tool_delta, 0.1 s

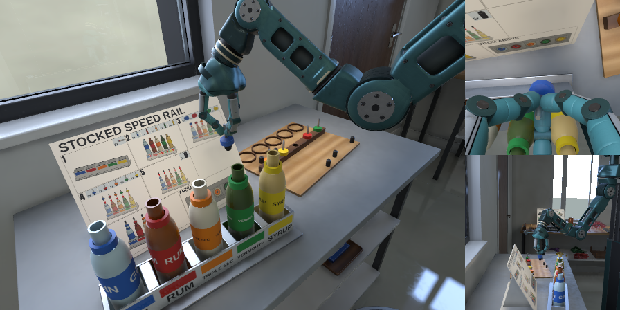R -30 263 542, 1 100 0, 100 -1 -2, 0, tips 0 -11 149, 5 3 148, -7 4 148. Base. Camera 503, -3 52 85, 100 6 0

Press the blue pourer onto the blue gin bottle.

R457466487501500494523t500524483i475485477m527483476 B500500500
